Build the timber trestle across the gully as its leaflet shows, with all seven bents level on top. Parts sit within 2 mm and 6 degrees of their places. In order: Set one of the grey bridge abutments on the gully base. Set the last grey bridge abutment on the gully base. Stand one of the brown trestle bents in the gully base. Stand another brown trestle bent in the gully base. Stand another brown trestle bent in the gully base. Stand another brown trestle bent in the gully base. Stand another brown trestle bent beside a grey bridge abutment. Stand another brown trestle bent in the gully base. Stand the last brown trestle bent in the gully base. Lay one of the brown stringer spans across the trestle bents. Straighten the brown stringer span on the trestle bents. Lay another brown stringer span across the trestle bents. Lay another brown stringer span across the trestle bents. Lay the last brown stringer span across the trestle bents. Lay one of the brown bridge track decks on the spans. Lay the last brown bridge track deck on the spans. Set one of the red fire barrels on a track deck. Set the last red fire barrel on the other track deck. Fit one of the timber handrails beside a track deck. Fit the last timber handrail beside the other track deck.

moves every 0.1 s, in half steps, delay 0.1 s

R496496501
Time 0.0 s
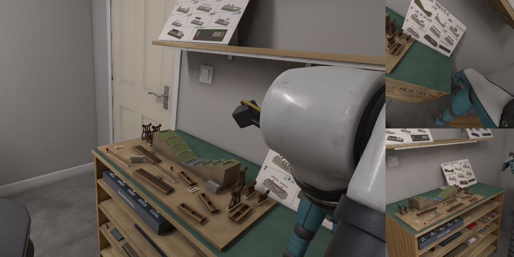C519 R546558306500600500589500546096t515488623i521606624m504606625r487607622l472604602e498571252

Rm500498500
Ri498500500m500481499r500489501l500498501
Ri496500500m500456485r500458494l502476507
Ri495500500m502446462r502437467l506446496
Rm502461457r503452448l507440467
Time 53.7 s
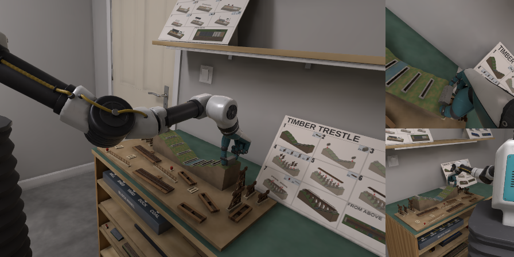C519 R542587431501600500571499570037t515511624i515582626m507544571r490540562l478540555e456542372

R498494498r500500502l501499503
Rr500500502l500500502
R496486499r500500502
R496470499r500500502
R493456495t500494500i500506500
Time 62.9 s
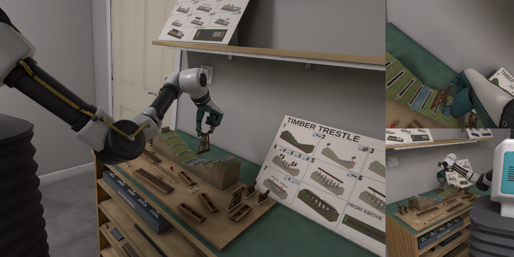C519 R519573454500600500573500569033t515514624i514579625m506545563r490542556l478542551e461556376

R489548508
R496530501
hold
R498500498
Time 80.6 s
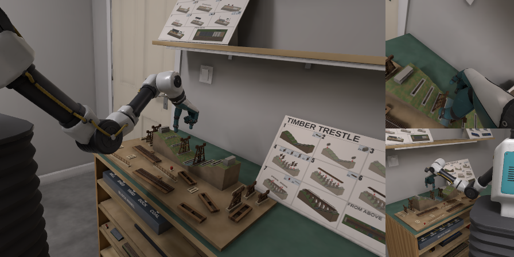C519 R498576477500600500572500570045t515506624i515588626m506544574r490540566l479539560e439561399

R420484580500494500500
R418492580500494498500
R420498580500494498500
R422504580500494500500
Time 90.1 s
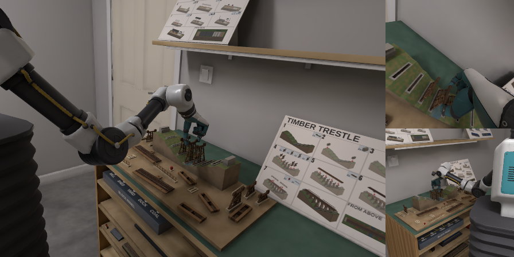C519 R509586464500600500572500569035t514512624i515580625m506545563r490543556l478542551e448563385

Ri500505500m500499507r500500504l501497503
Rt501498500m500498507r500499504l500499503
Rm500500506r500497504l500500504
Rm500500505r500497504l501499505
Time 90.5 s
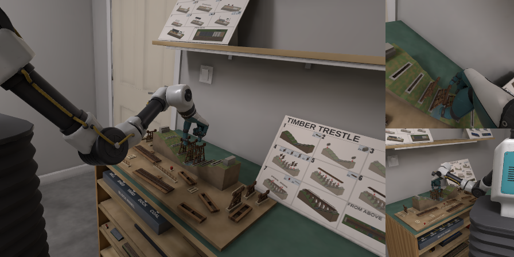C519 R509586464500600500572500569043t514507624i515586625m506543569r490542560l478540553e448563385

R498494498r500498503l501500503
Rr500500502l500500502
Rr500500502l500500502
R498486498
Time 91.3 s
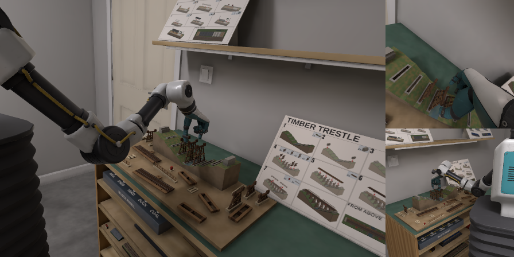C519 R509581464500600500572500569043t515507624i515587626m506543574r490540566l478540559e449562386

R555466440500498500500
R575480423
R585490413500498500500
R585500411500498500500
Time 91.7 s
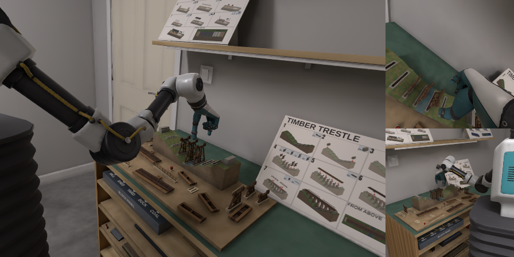C519 R520575454500600500572500570045t515506624i515588626m506543574r490540566l478540559e459557376

R583506414
R583510414500498500500
R583514414
R583522414502498498500
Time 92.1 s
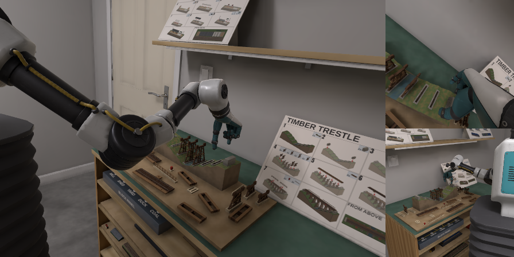C519 R537577438500600500571500571045t515506624i515588625m506543574r490540566l478540559e470547360

R582532416502498498500
R577540423500498498500
R566550433500498500500
R545554452
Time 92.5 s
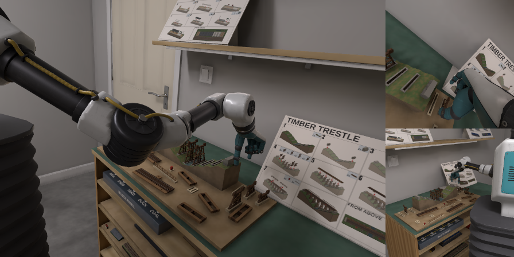C519 R553583421500600500570500572045t515506624i515588625m506543574r490540566l478540559e474540353

R522550474
R505534491
R498514498
hold
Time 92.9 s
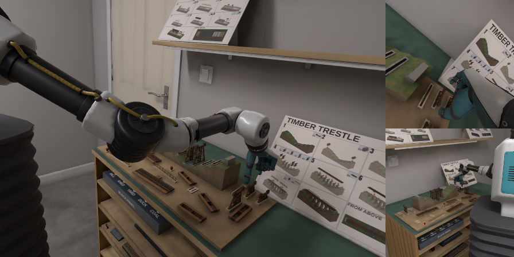C519 R560593415499600501569500572045t515506624i515588625m506543574r490540566l478540559e474541357

hold
hold
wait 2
R496508499t500503500i500497500
R496522499t500508500i500493500m500500498r500500498l501500499
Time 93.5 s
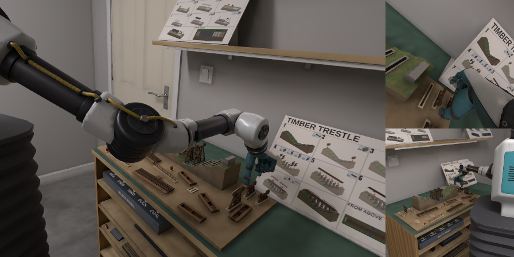C519 R560594415500600500569500572045t515506624i515588625m506543574r490540566l478540559e474541357

R496530499t500504500i500497500m500501500r499500500l500499500
R496526501t500498500i500502500m500500501r500500501
R496514499r500500501
hold
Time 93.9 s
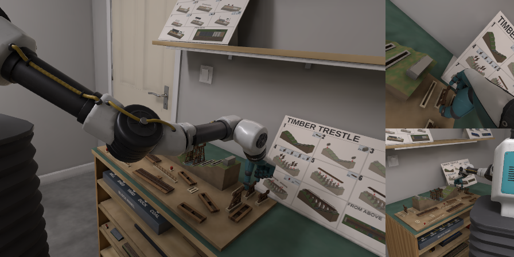C519 R560600415500600500569500572041t515509624i515586626m506544574r490540566l478539559e473543360

R496496499
Rt500505500i500496500
hold
Rt500505500i500496500
Rt500504500i500495500
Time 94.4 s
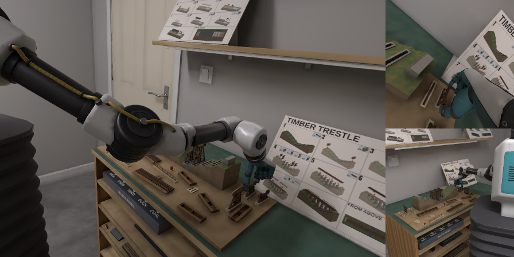C519 R560600415500600500569500572038t515511624i515584626m506543574r490540566l478539559e473543360

Ri500495500
Rt500499500i500495500
Rt501504500m500500499
Rt501511499i501491499m500500497r500500497l501501498
R496494499t501516498i502487498l501501497
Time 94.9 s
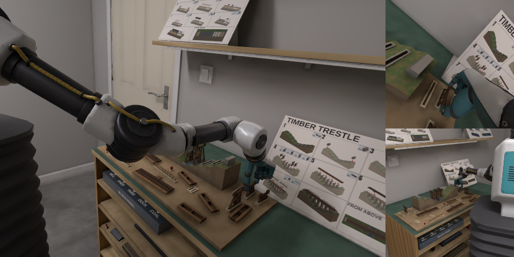C519 R560600415500600500569500572035t515512624i515579626m506543574r490540566l478539559e473543360

R496486499m500500497r500500497
R496474499t500516498i501485498m500500497r500500497l501500498
R496460499m500500497r500500497l501500498
R496454499m500500497r500500497l500500498
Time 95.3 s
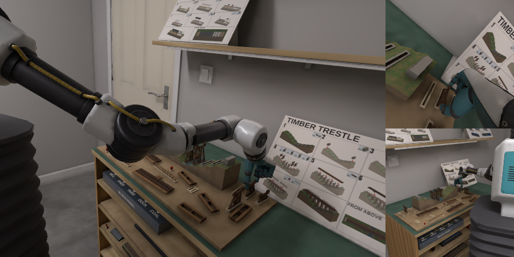C519 R560598415500600500569500572032t515514624i515579625m506543570r490540562l479540556e473542359

R496464499
Rm500500497r500501497l500500498
hold
Rm500500497r500501498l500501498
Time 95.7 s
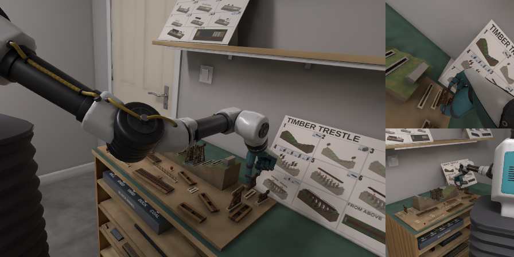C519 R560592415500600500569500572032t515514624i515579625m506543567r490540559l479540554e474541357

hold
R496486499m500501498r500501499l500501499
R494470501
R489448506
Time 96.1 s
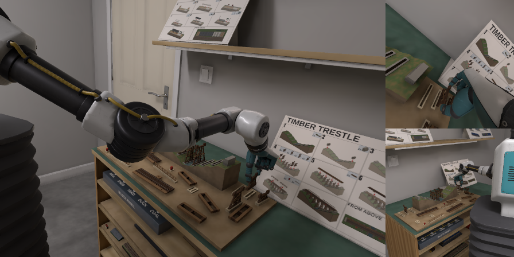C519 R560591415500600500569500572033t515514624i515579625m506544563r490542557l478541552e474540357

R480428513500502500500r499501499l500501499
R466414528
R449414545
R432430558500502502500
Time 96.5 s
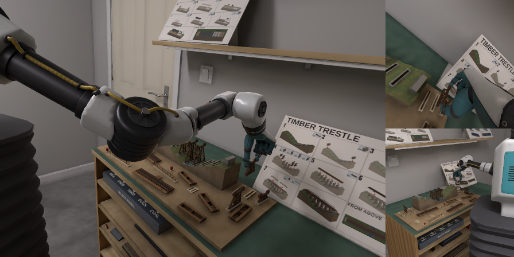C519 R556578419500600500570500571033t515514624i515579625m506544563r490542556l478542551e476537352

R422450567
R418474572500504502500
R417496576
R431520564502502502500
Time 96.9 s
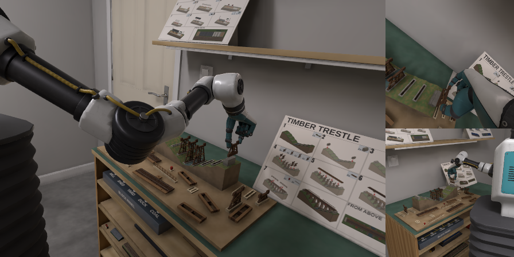C519 R542570432499600500571500570033t515514624i515579625m506544563r490542556l478542551e474539353

R450542544
R473550523
R487546508500500500500
R494532501
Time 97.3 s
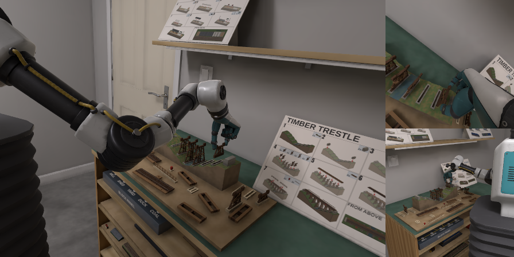C519 R533578440499600501572500570033t515514624i515579625m506544563r490542556l478542551e469549360

hold
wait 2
R498496498
hold
hold
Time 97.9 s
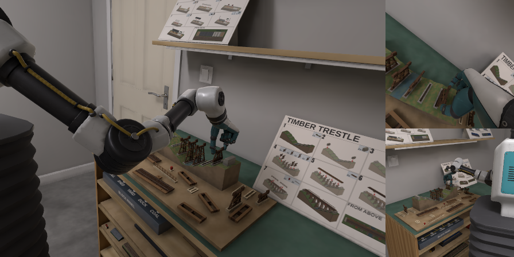C519 R533582440499600501572500570033t515514624i515579625m506544563r490542556l478542551e467551360

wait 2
R498500498
R498502498
R498506498
R496504501
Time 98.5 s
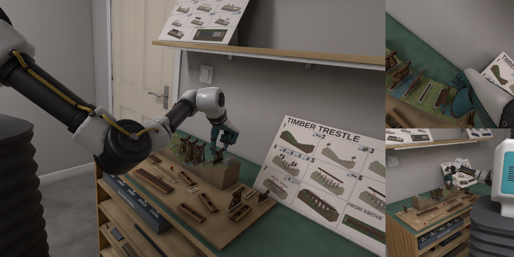C519 R533582440499600501572500570033t515514624i515579625m506544563r490542556l478542551e467551360

R496504501
hold
R498500498
R498502498
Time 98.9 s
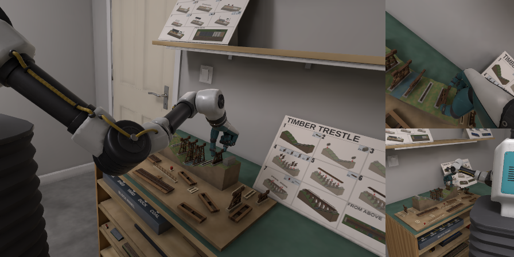C519 R533584440499600501572500570033t515514624i515579625m506544563r490542556l478542551e467551360

R498504498
R498506500
R498506500
hold
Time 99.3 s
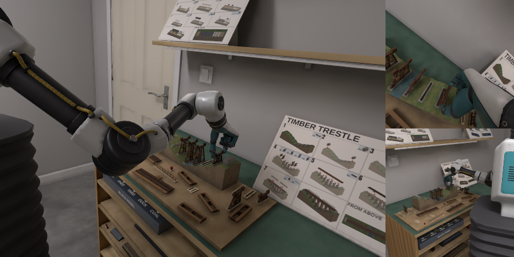C519 R533585440499600501572500570033t515514624i515579625m506544563r490542556l478542551e466552360

hold
R498498498
hold
hold
Rt501508499i501492499
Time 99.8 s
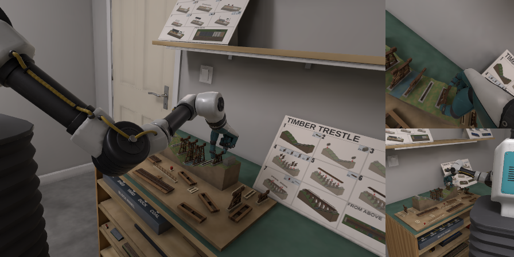C519 R533586440499600501572500570033t515514624i515579625m506544563r490542556l478542551e466552360

Rt500499500i500499500
Rt500498500i500502500
Rt500496500i500504500
Rt500494500i500507500m500499503r500499502l500499501
Rt500495500i500505500m500500506r501497503l500500503
Rt500498500m500499507r500499506l500499503
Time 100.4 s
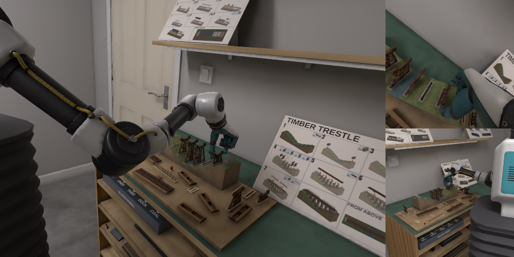C519 R533586440499600501572500570041t515508624i515585625m506544565r490542557l478541552e466552360

Rm500500506r500499504l501498506
Rm500500505
Rr500500502l500500503
Rm500500502r500500502l500500502
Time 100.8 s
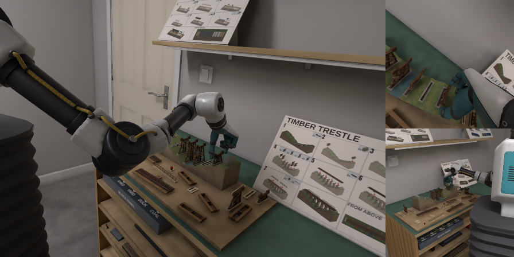C519 R533586440499600501572500570043t515507624i514586625m506544573r490540562l478539558e466552360

Rr500500502
R496486501r500500502
R496470499r500500502l501500501
R501458496t500498500i500502500
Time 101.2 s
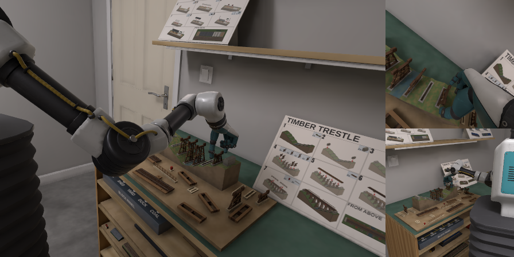C519 R533585440499600501572500570043t515507624i514586625m506544574r490540565l478539559e466552360

R507456491
R521466478500502500500
R540480461500504500500
R557498442498506498500
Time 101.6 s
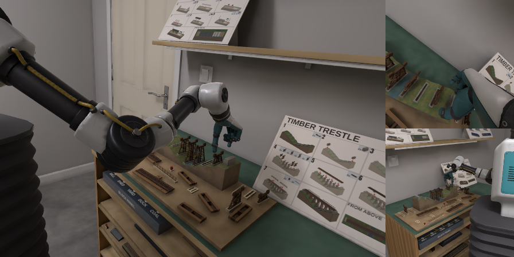C519 R536578437499600501572500569045t515506624i514588625m506544574r490540566l479539560e469548359

R570510432500506498500
R575518427500506498500
R577524425500506500500
R575530425500508498500
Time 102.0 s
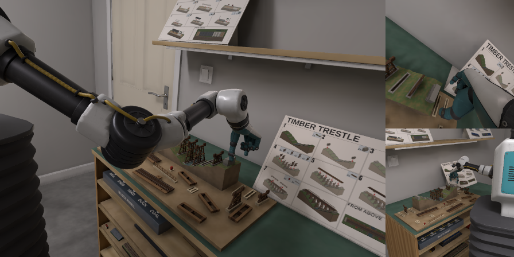C519 R550581424500600501575500566045t515506624i514588625m506544574r490540566l479539560e473542353

R574534429500508498500
R566540435498506498500
R556544446498504498500
R536544462498504498500
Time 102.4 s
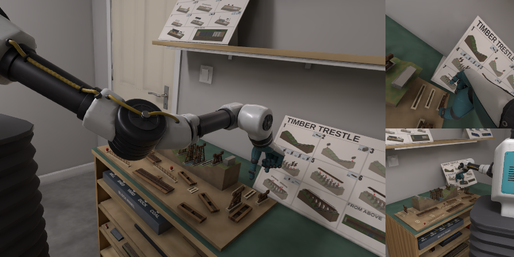C519 R565589411499600500578500563045t515506624i514588625m506544574r490540566l479539560e475539356

R515538481500502498500
R501526494
hold
hold
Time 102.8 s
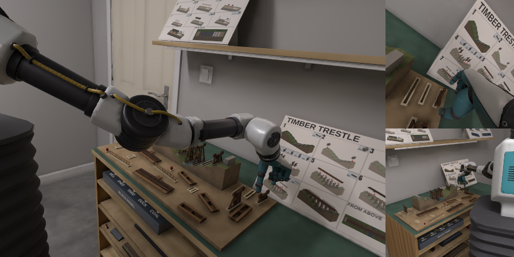C519 R569596407500600500578500562045t515506624i514588625m506544574r490540566l479539560e475538364

hold
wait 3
R492496499
hold
hold
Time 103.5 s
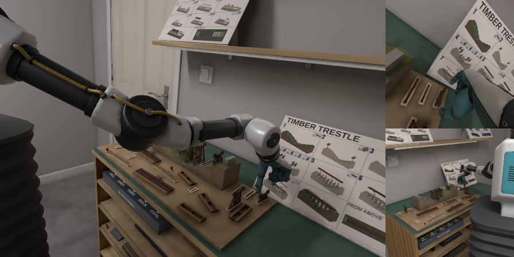C519 R569596407500600500578500562045t515506624i514588625m506544574r490540566l479539560e475538364

hold
hold
R494494499
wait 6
R494508499t501503500i501497500l500500499
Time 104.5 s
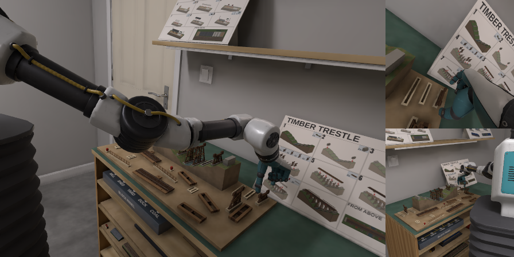C519 R569596407500600500578500562045t515506624i514588625m506544574r490540566l479539560e475539363

R494522499500502500500t501508500i501492500m500500498r500500499l500500498
R494530499t500503500i500497500m499500500r500501500l500499500
R496524499t500498500i500502500m500500501r500500501l500500501
R494514499r500500501
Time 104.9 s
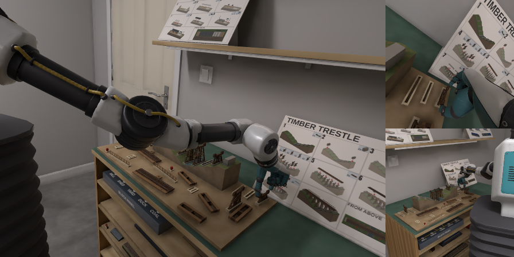C519 R569601407500600500579500561038t515510624i515583625m506543573r490540565l479539559e474539366

hold
hold
hold
Rt500505500i500495500
hold
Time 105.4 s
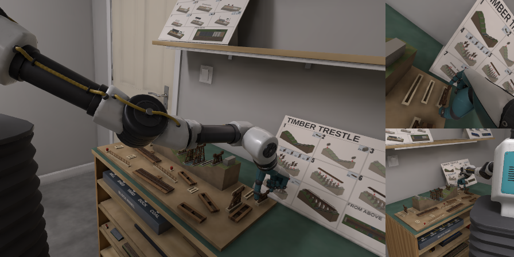C519 R569603407500600500579500561043t515507624i515586625m506544574r490540566l478539560e474539369

Rt500505500i500495500
Rt500504500i500495500
Ri500495500
Rt500501500i500498500
Rt500506499i500494499m500500498r500500498l501500498
Rt501512499i501488499m500500497r500500497
R494488499t501514498i501486498m500500497r500500497l501500497
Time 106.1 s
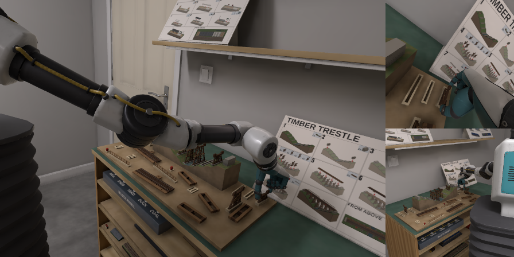C519 R569603407500600500579500561034t515512624i515579625m506544574r490540566l479539559e474539369

R494478499t501516498i502485498m500500497r500500497
R494466499m500500497r500500497l501500497
R493456497m500500497r500500497
R491458497i501485498m500500497r500500497l500500498
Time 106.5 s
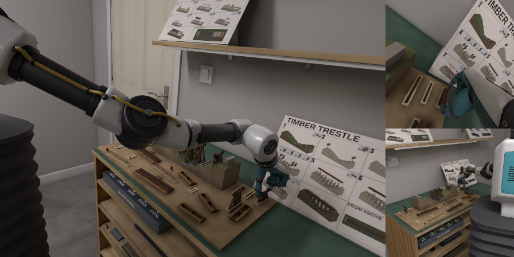C519 R569600408500600500579500561032t515514624i516578625m506544570r490540562l479539556e474539366

R492472499m500500497r500501497l500500498
hold
Rm500500497r500501498l500501498
hold
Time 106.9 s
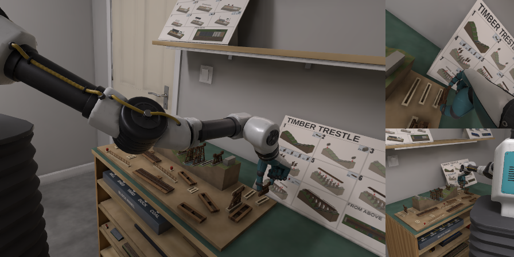C519 R568595407500600500579500561033t515514624i515578625m506544566r490541558l479540553e475539362

R496494499
R494478501m500501499r499501499l500501499
R488458504
R476436516
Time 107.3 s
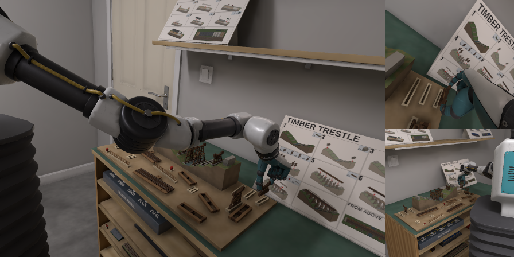C519 R568594408500600500579500561033t515514624i515578625m506544564r490541557l479541552e475539362

R461424533500498500500r500502499
R442424552
R427430564
R421444574500498500500
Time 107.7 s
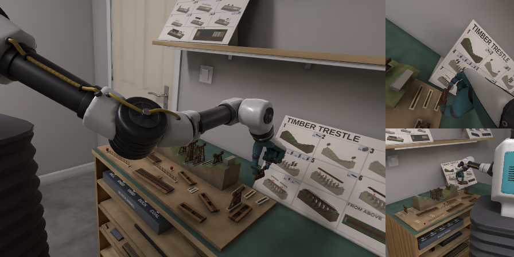C519 R562582413500600500579500562033t515514624i515578625m506545563r490543556l478541551e476537354

R419454578500496500500
R416466582500496502500
R416470582500496502500
R414476585
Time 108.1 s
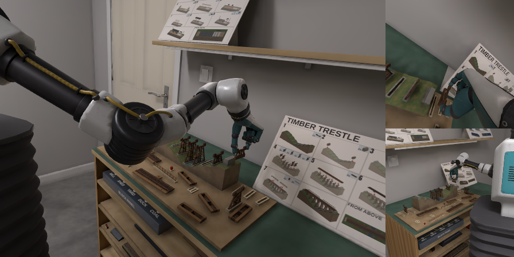C519 R547573428501600500577500563033t515514624i515578625m506545563r490543556l478541551e474541355

R414478583500496500500
R412484583
R414488583
R412492585500498500500
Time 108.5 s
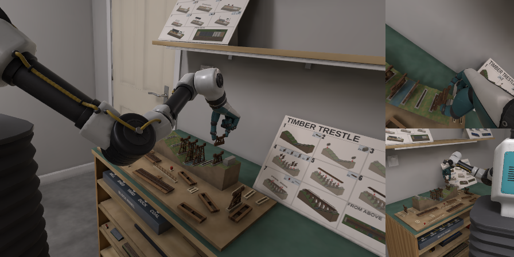C519 R531569444500600500576500565033t515514624i515578625m506545563r490543556l478541551e467550368

R412494585500496500500
R412498585
R414502583500496500500
R414506581
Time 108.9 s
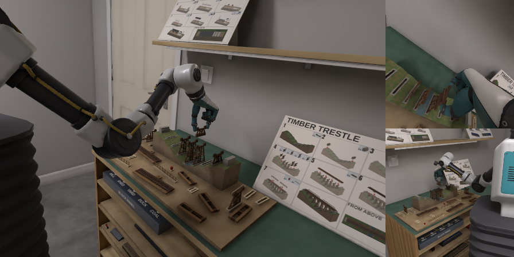C519 R514568461500600500575500566033t515514624i515578625m506545563r490543556l478541551e455557386

R414510581500496500500
R416516581
R418522580
R426532571500498498500
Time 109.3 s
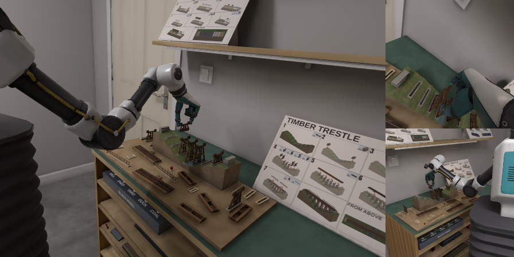C519 R498571477500600500574500568033t515514624i515578625m506545563r490543556l478541551e440559402

R442540554
R465542532502498500500
R484536513
R494522501
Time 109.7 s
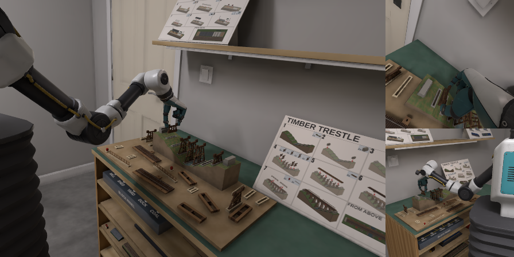C519 R486579488501600500573500569033t515514624i515578625m506545563r490543556l478541551e429560409

hold
hold
hold
hold
hold
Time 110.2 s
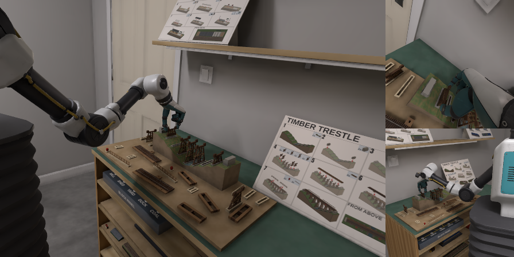C519 R486582489500600501573499569033t515514624i515578625m506545563r490543556l478541551e428561408

R500496498
R502496498
hold
hold
hold
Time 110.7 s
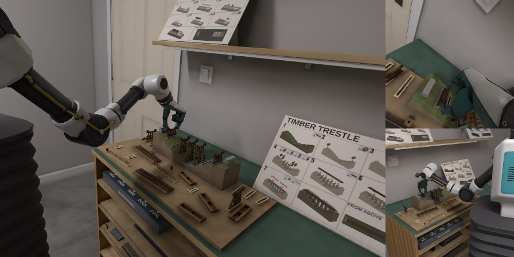C519 R486582489500600501573499569033t515514624i515578625m506545563r490543556l478541551e428561408

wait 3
R498498498
R496500499
R495502497
R496504499
R498502498500498500500
R498502498
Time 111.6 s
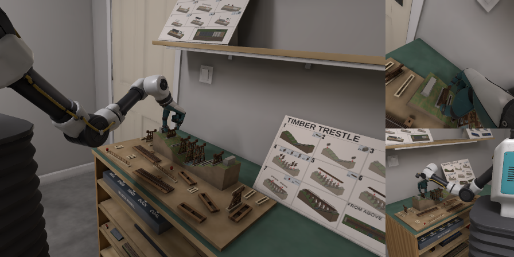C519 R486583488500600501573499569033t515514624i515578625m506545563r490543556l478541551e428561408

R498500498
R498500498
R496502499
R496504499
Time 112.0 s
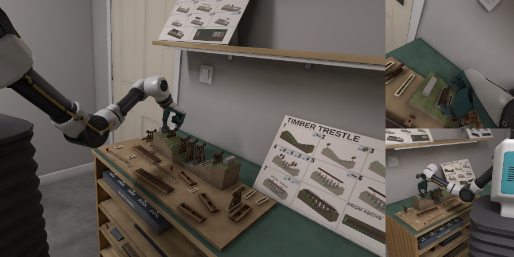C519 R486584488500600501572500569033t515514624i515578625m506545563r490543556l478541551e428561407

R498506500
R498506498
R498504498
hold
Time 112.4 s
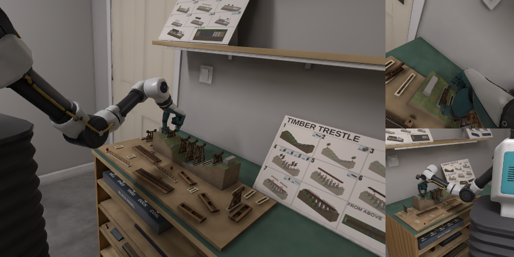C519 R486585489500600500572500569033t515514624i515578625m506545563r490543556l478541551e428562407

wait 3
R498500498
hold
hold
Rt501508499i501492499
Rt500499500i500499500
Rt500498500i500502500
Rt500496500i500504500
